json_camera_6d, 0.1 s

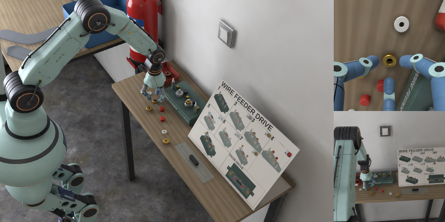R -52 -65 1865, 0 68 73, 97 -18 17, 35, tips 0 -25 146, 22 13 147, -23 13 147. Base. Camera 1361, 1 -68 -73
{"arm": {"position": [-0.052, -0.065, 1.865], "rotation": [-0.253, -0.706, 0.661, 0.967, -0.184, 0.174], "gripper": 0.035, "thumb": [0.000, -0.025, 0.146], "index": [0.022, 0.013, 0.147], "middle": [-0.023, 0.013, 0.147]}, "base": [0.000, 0.000, 0.000]}

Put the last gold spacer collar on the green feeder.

{"arm": {"position": [-0.052, -0.061, 1.870], "rotation": [-0.245, -0.708, 0.662, 0.970, -0.178, 0.168], "gripper": 0.036, "thumb": [0.000, -0.026, 0.146], "index": [0.022, 0.013, 0.147], "middle": [-0.023, 0.013, 0.147]}, "base": [0.000, 0.000, 0.000]}
